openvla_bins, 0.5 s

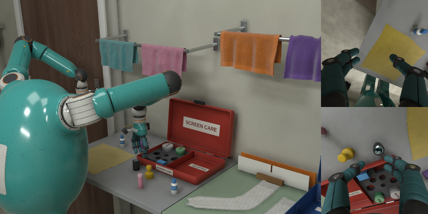R -87 204 1856, 3 95 31, -47 -26 84, 44, tips 0 -31 145, 12 30 147, -12 30 147. L -382 70 2086, 4 95 32, 96 4 -26, 70, tips 0 44 146, 12 -43 147, -12 -43 147. Base. Camera 846, -4 -95 -31

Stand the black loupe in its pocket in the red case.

110 134 129 126 72 109 91 128 128 128 128 128 128 128 128 128 128 128 128 128 128 128 141 128 128 128 128 128 128 128 128 128 128 128 128
